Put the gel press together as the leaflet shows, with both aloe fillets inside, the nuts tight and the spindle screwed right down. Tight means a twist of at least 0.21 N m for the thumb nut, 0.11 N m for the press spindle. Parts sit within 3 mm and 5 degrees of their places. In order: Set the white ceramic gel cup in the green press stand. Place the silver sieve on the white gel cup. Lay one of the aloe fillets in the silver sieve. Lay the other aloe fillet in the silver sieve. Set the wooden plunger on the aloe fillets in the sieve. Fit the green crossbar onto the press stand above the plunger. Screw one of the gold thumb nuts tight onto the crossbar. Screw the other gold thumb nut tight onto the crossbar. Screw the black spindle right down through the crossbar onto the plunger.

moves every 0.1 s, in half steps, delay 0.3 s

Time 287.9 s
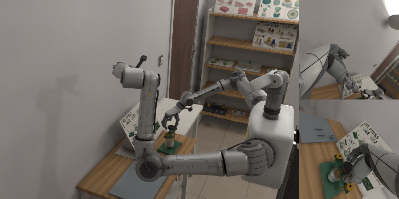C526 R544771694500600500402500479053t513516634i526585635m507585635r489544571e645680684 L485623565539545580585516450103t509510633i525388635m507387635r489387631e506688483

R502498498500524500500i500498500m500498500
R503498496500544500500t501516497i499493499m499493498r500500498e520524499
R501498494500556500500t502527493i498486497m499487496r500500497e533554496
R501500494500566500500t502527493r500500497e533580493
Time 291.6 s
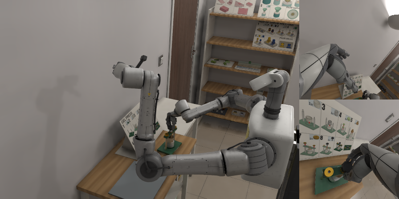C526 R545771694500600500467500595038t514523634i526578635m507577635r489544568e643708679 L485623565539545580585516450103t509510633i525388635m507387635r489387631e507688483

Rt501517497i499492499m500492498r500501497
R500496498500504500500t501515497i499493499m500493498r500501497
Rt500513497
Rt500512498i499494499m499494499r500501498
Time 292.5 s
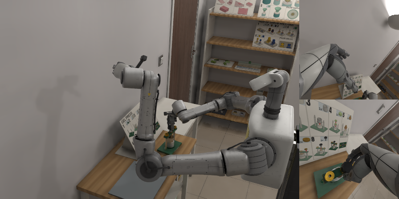C526 R544771694500600500485500599040t514522634i526578635m507578635r489546561e638711678 L485623565539545580585516450103t509510633i525388635m507387635r489387631e507688483

R498496498502524498500t501514498m500493498
Rt501515497i499493499m500492498
R503496496500504500500t501515497
Rt501514498i499494499
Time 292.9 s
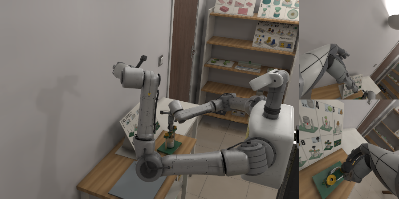C526 R544771694500600499509501600039t514522634i526578635m507578635r489547560e632713676 L485623565539545580585516450103t509510633i525388635m507387635r489387631e507688483

R502498498t500512498
Rt500509498i499496499m499494498
Rt500503500i500499500m500498500
Rt500500499i500501500m500501500
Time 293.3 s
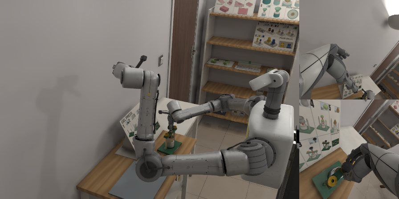C526 R544771694500600500513500599039t514523634i526577636m507579636r489547560e630714675 L485623565539545580585516450103t509510633i525388635m507387635r489387631e507688483

Rt500499500
Ri500501500m500501500
Ri500501500m500501500
Rt500498500i500503500m500503500
Rt499494500i500507500m500506500r500499503
Rt499495500i499506500m500505500r500499506
Rt500497500
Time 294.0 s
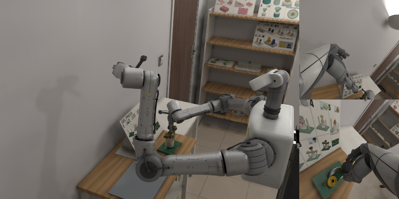C526 R544771694500600500513500599043t514521634i527579636m507580636r489547560e630714675 L485623565539545580585516450103t509510633i525388635m507387635r489387631e507688483

Ri499501500r500499506
Rm499499500r500499505
Rr500498504
Rr500499503
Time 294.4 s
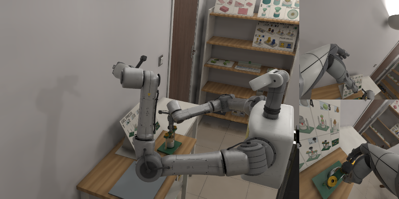C526 R544771694500600500513500599054t513516634i526585636m507586636r489545565e630714675 L485623565539545580585516450103t509510633i525388635m507387635r489387631e507688483

hold
hold
R502496498
R502490498
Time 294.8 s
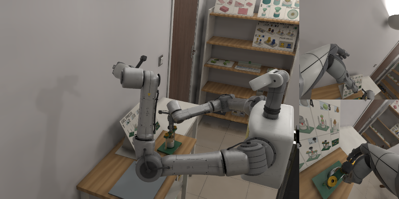C526 R544771694500600500513500599053t513516634i526586636m506585636r489544571e630714675 L485623565539545580585516450103t509510633i525388635m507387635r489387631e507688483

R503482496
R505472495502498502500
R511464493501494506500t500499500i500501500m500502500
R523458491501490510500t499496500i500505500m500505500
R534458487500488516500t499492500i500508500m500509500
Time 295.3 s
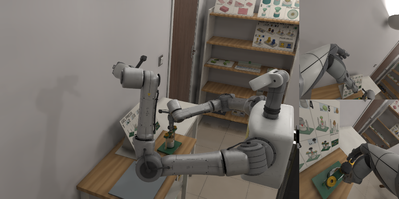C526 R544769694500600500513500599053t513516634i526586636m506585636r489544571e630713675 L485623565539545580585516450103t509510633i525388635m507387635r489387631e507688483

R547462482501482522500
R553470479500478526500
R560474476500476528500
R560476476498474530500e617450504
